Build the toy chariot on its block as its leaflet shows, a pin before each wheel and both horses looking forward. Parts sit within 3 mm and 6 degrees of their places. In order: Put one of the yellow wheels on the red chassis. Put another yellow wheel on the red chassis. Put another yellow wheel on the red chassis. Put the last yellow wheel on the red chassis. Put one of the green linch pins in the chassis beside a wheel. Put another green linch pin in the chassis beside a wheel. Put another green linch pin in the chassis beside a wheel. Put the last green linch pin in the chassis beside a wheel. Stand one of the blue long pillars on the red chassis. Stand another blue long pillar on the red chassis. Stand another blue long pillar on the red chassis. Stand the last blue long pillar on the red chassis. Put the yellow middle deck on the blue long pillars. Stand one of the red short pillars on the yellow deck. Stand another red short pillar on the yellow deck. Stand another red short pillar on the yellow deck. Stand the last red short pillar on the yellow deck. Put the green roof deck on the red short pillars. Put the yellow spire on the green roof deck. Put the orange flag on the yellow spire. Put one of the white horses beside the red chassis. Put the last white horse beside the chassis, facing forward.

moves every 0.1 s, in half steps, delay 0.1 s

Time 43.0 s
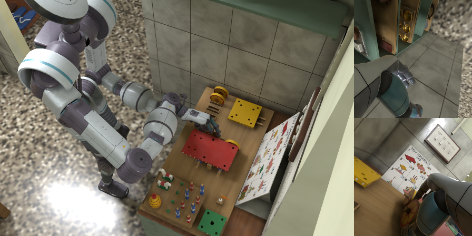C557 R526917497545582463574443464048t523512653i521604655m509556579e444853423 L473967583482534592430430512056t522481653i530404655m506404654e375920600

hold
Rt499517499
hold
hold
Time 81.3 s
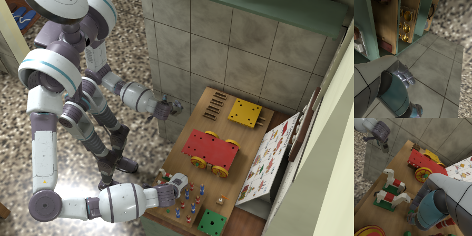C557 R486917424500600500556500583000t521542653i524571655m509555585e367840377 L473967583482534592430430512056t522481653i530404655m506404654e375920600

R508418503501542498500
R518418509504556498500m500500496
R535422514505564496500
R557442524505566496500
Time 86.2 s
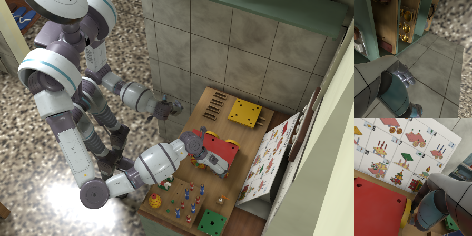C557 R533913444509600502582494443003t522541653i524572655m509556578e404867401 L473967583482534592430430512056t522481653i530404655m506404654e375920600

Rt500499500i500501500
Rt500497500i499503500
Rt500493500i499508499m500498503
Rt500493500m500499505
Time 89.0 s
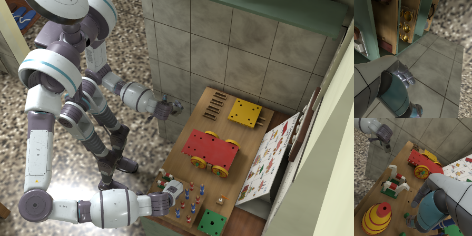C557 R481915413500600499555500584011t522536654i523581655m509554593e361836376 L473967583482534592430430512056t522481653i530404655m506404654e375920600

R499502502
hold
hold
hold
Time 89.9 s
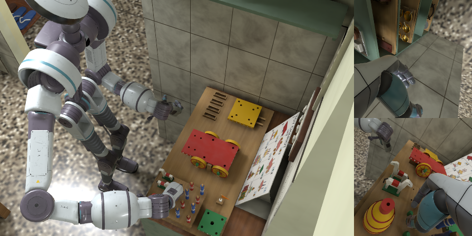C557 R481920413500600501555499584011t522536654i523581655m509554593e362838376 L473967583482534592430430512056t522481653i530404655m506404654e375920600

hold
Rt500506500i501495500
R500500500t500506499i500495500
Rt500506499i500495500
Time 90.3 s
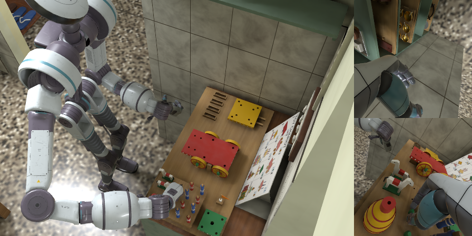C557 R481920413500600501555499584002t522542654i524575655m509554593e362838376 L473967583482534592430430512056t522481653i530404655m506404654e375920600

Rt500503499i500498499
Rt501507498i501494498m500500497
Rt502512496i502490496m500499496
Rt502513496i502489496m500499496
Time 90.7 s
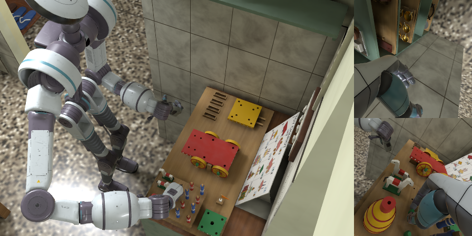C557 R481920413500600501555499584000t521544653i524574655m509554592e362838376 L473967583482534592430430512056t522481653i530404655m506404654e375920600

Ri502488496m500500496
Rm500500496
R500494500m500500496
R500470500m500500496
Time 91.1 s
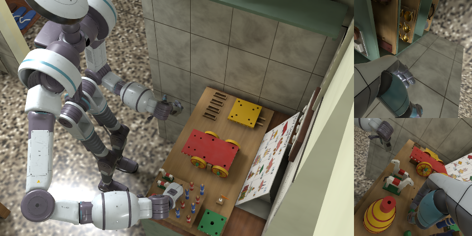C557 R481920413500600501555499584000t521544653i524573654m509554587e362838376 L473967583482534592430430512056t522481653i530404655m506404654e375920600

R502446504500502500500
R513442523500512500500i501489497m500500496
R524456547500522500500
R542462576500534497500m500501497
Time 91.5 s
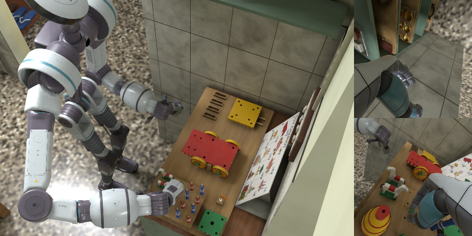C557 R483911416500600501559499580000t521544653i524573655m509554582e362835375 L473967583482534592430430512056t522481653i530404655m506404654e375920600

R555460596500544497500
R561460608501550496500
R562460609499550494500m500501498
R561462611499550494500
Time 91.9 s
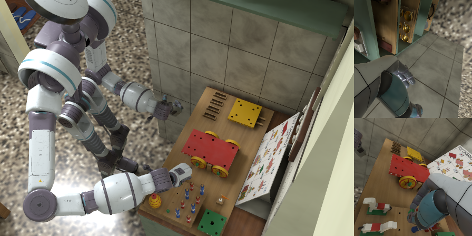C557 R494903435501600500581499558000t521544653i524573655m509555580e370838377 L473967583482534592430430512056t522481653i530404655m506404654e375920600

R561462613499550494500e585548528
R563462615498552496500e599558539
R566464614496552495500e614566555
R566460614496552495500e626568570
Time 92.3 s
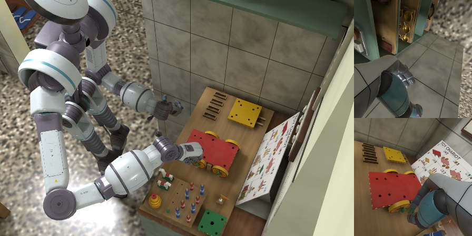C557 R504896455503600499595498531000t521544653i524573655m509556578e383846382 L473967583482534592430430512056t522481653i530404655m506404654e375920600

R565462616496552495500e636564583
R563468615496552495500e644558599
R563470615496552495500e644548611
R558486605497548498500e629542615
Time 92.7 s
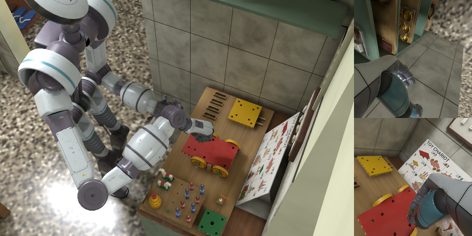C557 R517889477505600497600495495000t521544653i524573655m509556578e409859398 L473967583482534592430430512056t522481653i530404655m506404654e375920600

R552508593497542498500e607536610
R540538572497538498500
R529560550497536498500
R515582527497534498500
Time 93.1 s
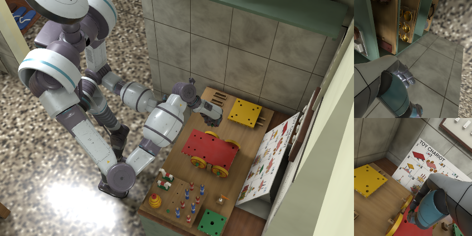C557 R529891497506600495592493461000t521544653i524573655m509556578e432869423 L473967583482534592430430512056t522481653i530404655m506404654e375920600

R505586509497532498500e503542548
R497570500497522498500
R498542496
R498518499
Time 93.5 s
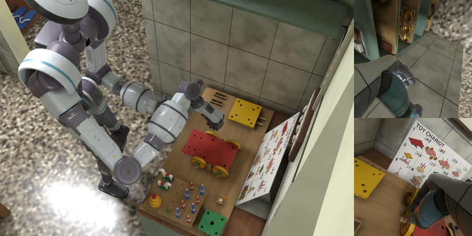C557 R530905499506600493583491445000t521544653i524573655m509556578e432876429 L473967583482534592430430512056t522481653i530404655m506404654e375920600

R498508499
hold
hold
R500502500500502500500
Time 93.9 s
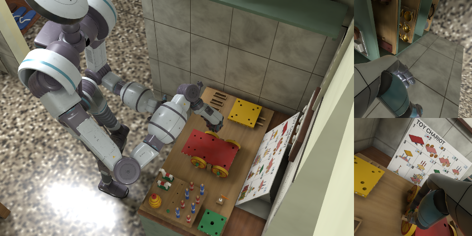C557 R530907499506600492583491445000t521544653i524573655m509556578e431876429 L473967583482534592430430512056t522481653i530404655m506404654e375920600

R500504500
R500506500
R500508500
R500510500
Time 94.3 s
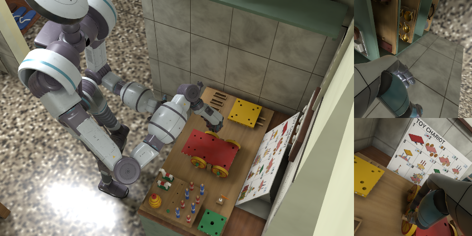C557 R530907499506600492583491444000t521544653i524573655m509556578e431877430 L473967583482534592430430512056t522481653i530404655m506404654e375920600

R500510500
Rt504512496
hold
hold
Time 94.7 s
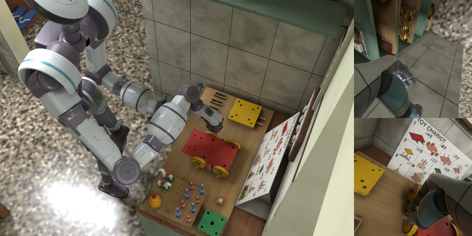C557 R530909499506600492583491444000t521544653i524573655m509556578e431877430 L473967583482534592430430512056t522481653i530404655m506404654e375920600

R500502500
R500506500
R500508500
R500510500
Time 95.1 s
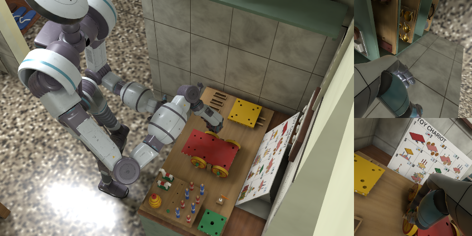C557 R530909499506600492583491444000t522544653i524573655m509556578e431877430 L473967583482534592430430512056t522481653i530404655m506404654e375920600

R500510500
R500510500
R500510500
R500510500
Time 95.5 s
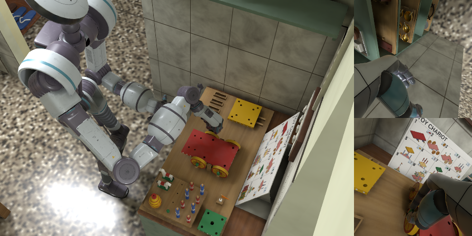C557 R530912499506600492583491444000t522544653i524573655m509556578e430878430 L473967583482534592430430512056t522481653i530404655m506404654e375920600

R500508500
hold
hold
Rt502509497i501492497
